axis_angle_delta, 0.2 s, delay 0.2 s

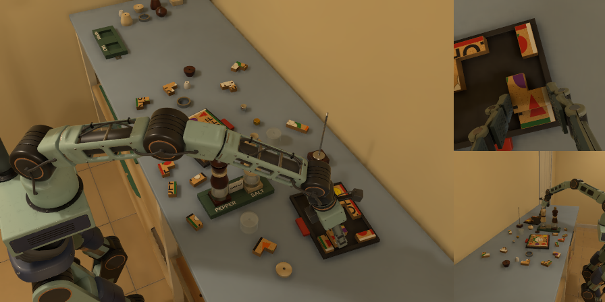R 683 -397 61, 35 -4 -93, -12 -99 0, 51. Base. Camera 92 -926 1135, 31 63 -72, 90 -44 0

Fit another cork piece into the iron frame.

position: -0.1 0.0 -1.0; gripper: 4.6
